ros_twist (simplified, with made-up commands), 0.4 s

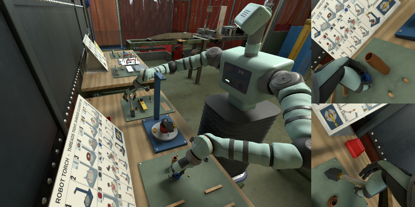R 666 -278 106, 1 -23 -97, 100 4 0, 30, tips 13 18 104, 20 60 105, 5 61 105. L 570 267 20, 0 0 -100, -100 -1 0, 19, tips 13 -23 104, 20 -54 105, 5 -55 105. Base. Camera 781 569 624, -28 -79 -55, -95 32 1

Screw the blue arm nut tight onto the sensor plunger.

right_twist: {linear: {x: 0.000, y: 0.000, z: 0.000}, angular: {x: 0.00, y: 0.00, z: 0.00}}
right_gripper: {position: 0.030}
right_thumb: {thumb_x: 0.000, thumb_y: 0.000, thumb_z: 0.000}
right_index: {index_x: 0.000, index_y: 0.000, index_z: 0.000}
right_middle: {middle_x: 0.000, middle_y: 0.000, middle_z: 0.000}
left_twist: {linear: {x: -0.003, y: -0.004, z: 0.055}, angular: {x: 0.00, y: 0.00, z: 0.00}}
left_gripper: {position: 0.004}
left_thumb: {thumb_x: 0.000, thumb_y: -0.004, thumb_z: 0.000}
left_index: {index_x: 0.001, index_y: 0.003, index_z: 0.001}
left_middle: {middle_x: 0.000, middle_y: 0.003, middle_z: -0.001}
cmd_vel: {linear: {x: 0.000, y: 0.000}, angular: {z: 0.000}}
